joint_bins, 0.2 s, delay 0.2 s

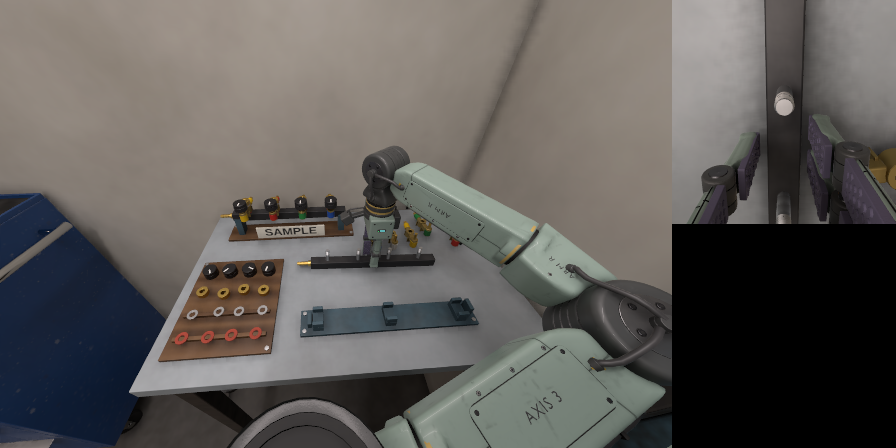R joints 91 100 -77 114 -75 98 -50, 588 -237 30, 0 0 -100, 96 -26 0, 34. Torso joints 586. Base. Camera 237 -26 468, 73 -23 -64, -30 -95 0

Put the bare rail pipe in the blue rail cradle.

128 128 128 128 128 128 128 33 128 128 128 128
